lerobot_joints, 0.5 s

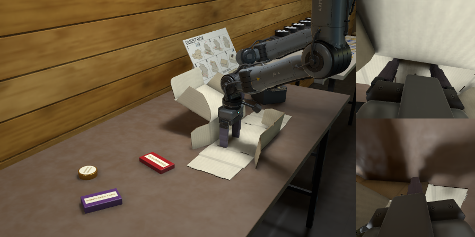R joints 1 -3 5 69 -51 -67 44, 370 -118 42, -6 35 -93, -3 -94 -35, 0. L joints -13 2 -23 82 9 -70 12, 296 120 15, 0 0 -100, -3 -100 0, 83. Torso joints 652. Base. Camera -185 1243 611, 49 -78 -39, -85 -53 1
{"right_j1.pos": 0.7, "right_j2.pos": -2.8, "right_j3.pos": 5.0, "right_j4.pos": 69.5, "right_j5.pos": -51.0, "right_j6.pos": -67.4, "right_j7.pos": 44.2, "right_grip.pos": 0, "left_j1.pos": -12.7, "left_j2.pos": 1.8, "left_j3.pos": -23.2, "left_j4.pos": 82.1, "left_j5.pos": 9.5, "left_j6.pos": -69.5, "left_j7.pos": 12.4, "left_grip.pos": 89, "t1.pos": 652.5, "forward.pos": 0.0, "left.pos": 0.0, "turn_left.pos": 0.0}

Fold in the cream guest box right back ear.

{"right_j1.pos": -12.7, "right_j2.pos": 6.2, "right_j3.pos": -16.6, "right_j4.pos": 84.9, "right_j5.pos": -29.7, "right_j6.pos": -65.0, "right_j7.pos": 47.3, "right_grip.pos": 0, "left_j1.pos": -12.6, "left_j2.pos": 1.6, "left_j3.pos": -23.1, "left_j4.pos": 80.5, "left_j5.pos": 9.0, "left_j6.pos": -68.3, "left_j7.pos": 12.2, "left_grip.pos": 89, "t1.pos": 651.6, "forward.pos": 0.1, "left.pos": 0.0, "turn_left.pos": 0.0}
